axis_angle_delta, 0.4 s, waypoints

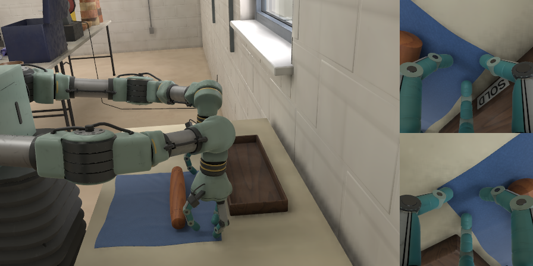R 603 -148 19, -10 0 -99, -53 85 5, 43, tips 0 -30 147, 26 15 146, -25 15 146. L 592 141 19, -11 -1 -99, 40 91 -5, 44, tips 0 30 147, 26 -15 147, -26 -15 146. Base. Camera 621 -957 596, -3 92 -38, 100 1 -6

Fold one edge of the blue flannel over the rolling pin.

right position: 0.0 0.0 -0.4; rotation: 0.23 -0.83 -0.51 0.1; gripper: 4.4; thumb: 0.0 0.0 0.0; index: 0.0 0.0 0.0; middle: 0.0 0.0 0.0
left position: 0.0 0.0 -0.4; rotation: -0.09 -1.00 -0.03 0.1; gripper: 4.4; thumb: 0.0 0.0 0.0; index: 0.0 0.0 0.0; middle: 0.0 0.0 0.0
base: 0.0 0.0 0.0
